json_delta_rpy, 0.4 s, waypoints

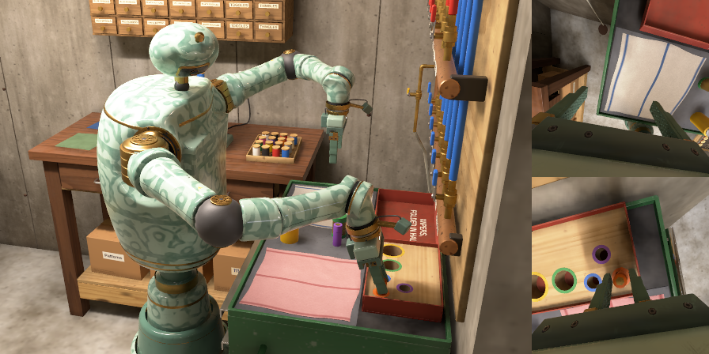R 590 -263 57, 35 -1 -94, 0 -100 1, 30. L 423 261 140, 0 0 -100, 0 -100 0, 110. Base. Camera 588 -1311 771, -21 89 -41, 97 23 -1

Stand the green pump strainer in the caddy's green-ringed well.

{"right": {"position": {"x": -5.4, "y": 20.2, "z": 52.0}}, "base": {"forward": 0.0, "left": 0.1, "turn_left": 0.0}}
